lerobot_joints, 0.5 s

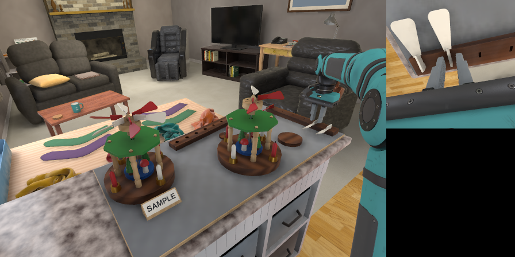R joints 62 17 83 0 80 37, 418 -675 920, 0 0 -100, 99 -17 0, 21. Camera 177 256 1350, 64 -60 -48, -70 -71 -5
{"j1.pos": 62.1, "j2.pos": 16.5, "j3.pos": 83.4, "j4.pos": 0.1, "j5.pos": 79.9, "j6.pos": 37.3, "grip.pos": 19}

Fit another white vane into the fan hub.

{"j1.pos": 62.2, "j2.pos": 16.5, "j3.pos": 84.3, "j4.pos": 0.5, "j5.pos": 78.7, "j6.pos": 37.2, "grip.pos": 0}
